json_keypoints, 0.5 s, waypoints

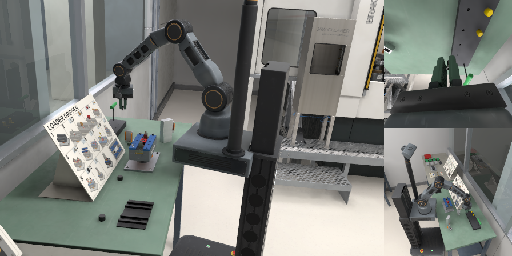R 547 -61 1025, 7 -12 -99, 87 49 1, 9. Base. Camera -263 1348 1516, 28 -89 -34, -94 -32 6
{"arm": {"points": [537.7, -46.3, 1143.8, 534.1, -67.9, 1024.9, 559.0, -53.9, 1025.1]}, "base": [0.0, 0.0, 0.000]}

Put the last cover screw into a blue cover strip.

{"arm": {"points": [407.5, 91.4, 1147.3, 404.7, 72.8, 1028.4, 423.7, 80.5, 1028.5]}, "base": [0.1, 0.0, 0.000]}
